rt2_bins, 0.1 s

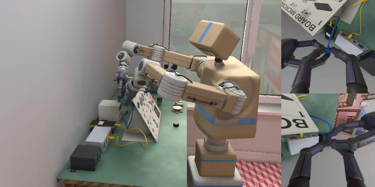R 512 12 256, 7 71 -70, -2 71 71, 1, tips 0 -9 145, 0 8 145. L 494 21 254, 39 -61 -69, -10 72 -69, 9, tips 0 14 146, 0 -12 146. Base. Camera 413 1457 785, 0 -95 -33, -100 0 1

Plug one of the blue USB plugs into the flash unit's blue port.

0 128 128 128 128 128 128 255 128 128 128 128 128 128 128 128 128 128 128 128 255 128 128 128 128 128 128 128 128 128
